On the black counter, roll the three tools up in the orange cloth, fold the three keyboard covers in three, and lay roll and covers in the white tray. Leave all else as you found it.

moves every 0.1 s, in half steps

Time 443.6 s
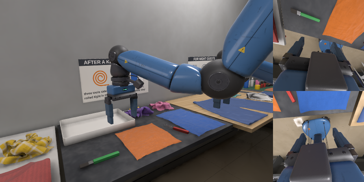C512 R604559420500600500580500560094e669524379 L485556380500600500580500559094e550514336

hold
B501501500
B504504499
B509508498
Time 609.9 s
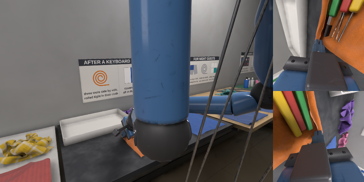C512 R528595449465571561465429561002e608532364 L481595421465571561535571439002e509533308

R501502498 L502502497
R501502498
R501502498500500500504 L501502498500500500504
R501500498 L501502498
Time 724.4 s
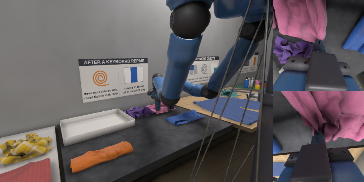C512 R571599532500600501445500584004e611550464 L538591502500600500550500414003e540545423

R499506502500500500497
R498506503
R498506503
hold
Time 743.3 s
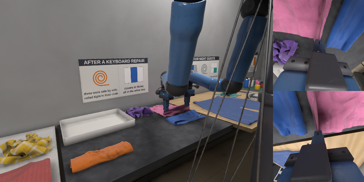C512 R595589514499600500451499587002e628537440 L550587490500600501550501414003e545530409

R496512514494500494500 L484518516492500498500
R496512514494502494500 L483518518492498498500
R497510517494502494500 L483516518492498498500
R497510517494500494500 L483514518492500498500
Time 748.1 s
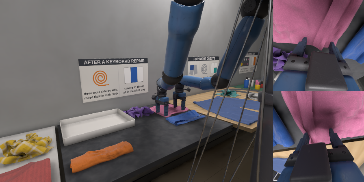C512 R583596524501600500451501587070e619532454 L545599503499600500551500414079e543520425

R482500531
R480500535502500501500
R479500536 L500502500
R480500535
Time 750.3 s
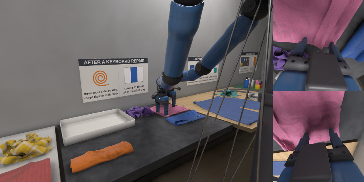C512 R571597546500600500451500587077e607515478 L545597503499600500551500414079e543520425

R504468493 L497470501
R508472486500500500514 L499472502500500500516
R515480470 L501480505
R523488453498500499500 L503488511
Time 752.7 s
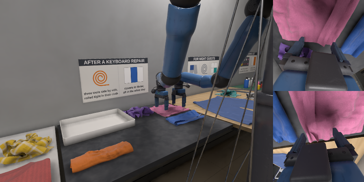C512 R582589522501600499451502587094e620531453 L546589507500600498551498414094e543521429

R472500493500494500500 L473502487500494500500 B501500485
R480498495 L481500489 B501500488
R488498497500498500500 L490498494500498500500 B501500493
hold
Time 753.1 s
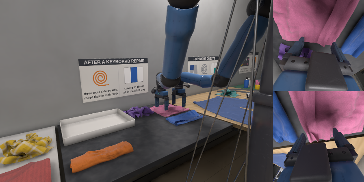C512 R582589522502600499451502587094e621530453 L546589507501600498551498414094e542523429

L498500499
hold
hold
hold
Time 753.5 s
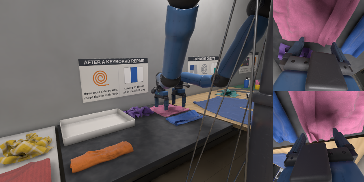C512 R582589522502600499451502587094e621530453 L545589507501600498551498414094e542523429

hold
R500498500 L500498500
Re500512500 Le500512500
Re500522500 Le501522498
Re499526502 Le499528497
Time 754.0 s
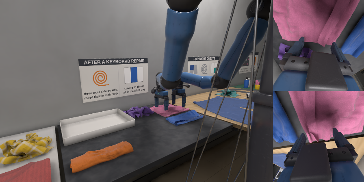C512 R582589522502600499451502587094e621533453 L545589507500600498551498414094e542526429

Re499528502 Le500530500
Re498534503 L500498500e500534500
Re498536503 Le500538500
R500498500e497538505 Le501538503
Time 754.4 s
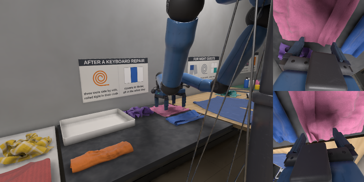C512 R582589522502600499451502587094e620540454 L545589507501600498551498414094e542533428

Re497536505 Le501538503
Re496534507 Le500536504
Re496532507 Le500532504
Re496528507 Le500528504
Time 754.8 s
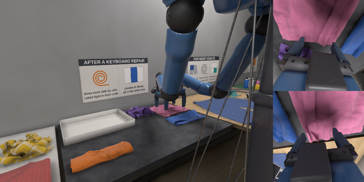C512 R582589522502600499451502587094e620548455 L545589507501600498551498414094e542541429

R500500500e497524505 Le500524504
Re498518503 L500502500e501518503
Le501512503
hold
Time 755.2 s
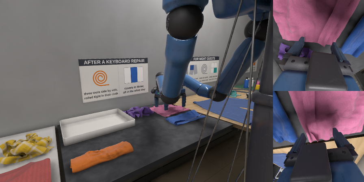C512 R582589522502600499451502587094e619552456 L545589507501600498551498414094e542546430

hold
L501500498
hold
hold
R498506499498504499500 L502506501498504499500
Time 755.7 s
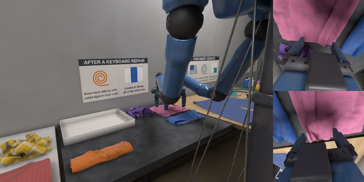C512 R582589522502600499451502587094e619552456 L545589507501600498551498414094e542546430

R496514495498506499500 L503512499498508499500
R493520496497510498500 L504518500498512496500
R493524496495512497500 L507522500496516495500
R493524496497512498500 L505522499497514498500
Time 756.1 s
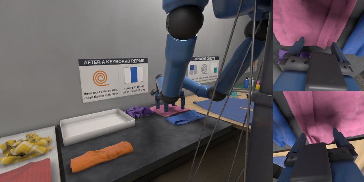C512 R581593521503600496457505590094e618552456 L546593507503600496543495410094e542545431

R496522495498508499500 L504520500498510499500
R498518496 L503518499
R498516499500502500500 L501516498
R500512500 L501514498
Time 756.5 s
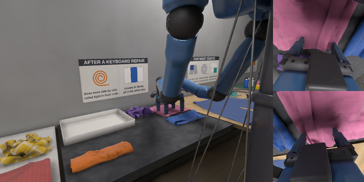C512 R580598521504600495461506592094e618552456 L547598507503600495539494408094e542545431

R500508500 L500508500
L500504500
hold
hold
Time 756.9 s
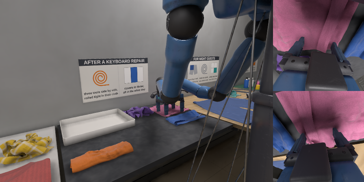C512 R580598521503600495461506592094e618552456 L547598507503600495539494408094e543545431

R501502503497500501495 L499502502498500499496
R500502504 L498502503
R499502506498500499494 L496502507498500499494
R498502508 L497502510497500498500
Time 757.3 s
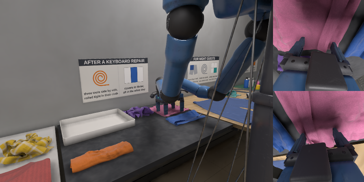C512 R580598521503600494461506592088e618551457 L546598508503600494539494408088e542544432

R495502509497500498500 L497502510497500498494
R495502509497500498494 L496502507498500499494
R497502510 L495502509498500499494
R498502508497500498494 L497502510497500498494
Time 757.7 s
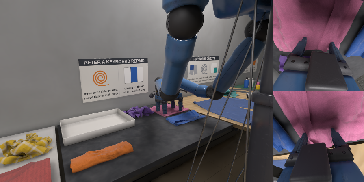C512 R579598523504600493462508592076e617550459 L546598510504600493539492408076e542543434

R497502510 L497502510497500498500
R497504510497500498494 L495502509497500498494
R497504510497500498500 L495502509497500498500
R496504507495500497494 L496502507497500498494
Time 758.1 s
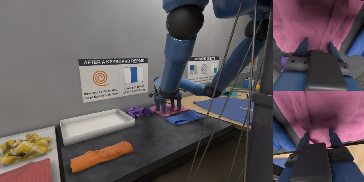C512 R578598525505599491462510592063e615548462 L545598512505599491539490408064e541540437

R496504507 L495504509495500497500
R496504507495500497494 L495504509495500497494
R497504510 L498504508497500498500
R497504510497500498494 L498504508497500498494
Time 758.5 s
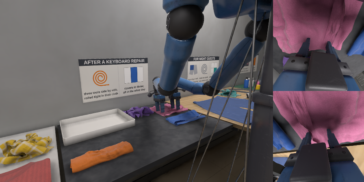C512 R577598527506599488462513592051e614546465 L544598514506599489538487409051e541537440

R497506510497500498500 L496504507497500498500
R498506508497500498494 L496504507497500498494
R496506507 L497506510
R496506507498500499494 L498506508498500499494
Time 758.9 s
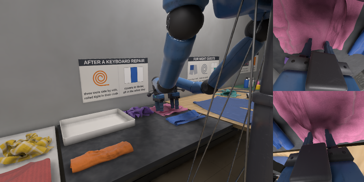C512 R577598529507599487462515591038e612544467 L544598515507599487538485409039e540534443

R498506508 L497506505
R500506504498498499494 L498506503498500499494
R499506502 L498506503
R500506500498500499494 L499504502500500500494
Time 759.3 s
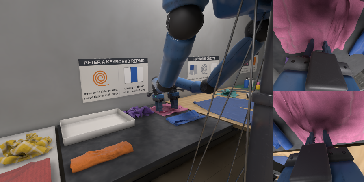C512 R576598529507599487462515591026e612543468 L543598516507599487538485409026e540533445

hold
R500504500500500500494 L500504500500500500494
hold
R500504500499500497497 L500502500498500499497
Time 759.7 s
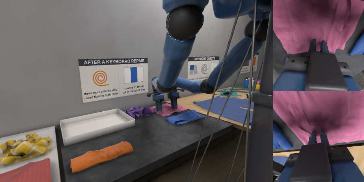C512 R576598530507599487462515591016e612543468 L543598516507599487538485409017e540533444

hold
R501502498500500500500 L500502500
hold
hold
hold
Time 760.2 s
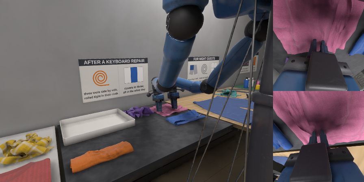C512 R576598529508599487462515591016e612543468 L543598516508599486538484409017e540533445

R500492500498500499503e499490502 L500492500e499494497
R500478500e499474502 L500476500e499478497
R498466499500500500500e500462500 L500464500e501464498
R499466497e501464498 L501466498e500464500
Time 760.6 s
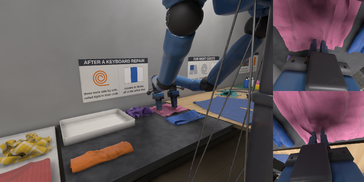C512 R576595530508599486462516591017e612538468 L543595516508599486538484409017e540528445

R501478498e501478498 L501480498e500478500
hold
hold
hold
